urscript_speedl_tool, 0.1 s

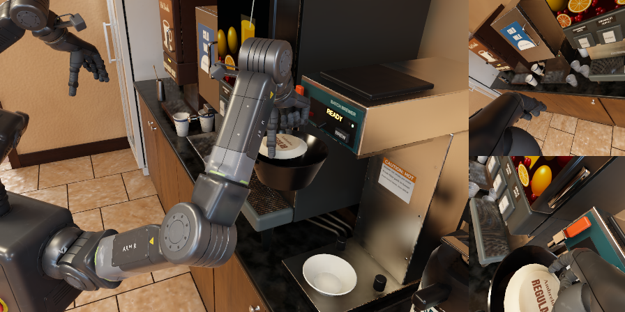R 101 353 692, 9 100 -3, 44 -1 90, 65, tips 16 -9 124, 15 98 125, 6 44 66, -10 41 59, -21 40 53. L -366 303 901, 0 100 0, -37 0 -93, 96, tips 15 12 123, 21 -106 124, 4 -106 125, -13 -107 122, -28 -104 102. Camera 887, 0 49 87, 100 0 0

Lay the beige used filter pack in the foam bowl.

speedl(in_tool([-0.005, -0.014, -0.023, -0.04, -0.03, -0.01]), a=5) # right
rq_move(123) # right
set_thumb([0.000, 0.000, 0.000]) # right
set_index([0.000, 0.000, 0.000]) # right
set_middle([0.000, 0.000, 0.000]) # right
set_ring([0.000, 0.000, 0.000]) # right
set_little([0.000, 0.000, 0.000]) # right
speedl(in_tool([0.005, 0.004, 0.000, 0.00, 0.00, 0.00]), a=5) # left
rq_move(0) # left
set_thumb([0.000, 0.000, 0.000]) # left
set_index([0.000, 0.000, 0.000]) # left
set_middle([0.000, 0.000, 0.000]) # left
set_ring([0.000, 0.000, 0.000]) # left
set_little([0.000, 0.000, 0.000]) # left
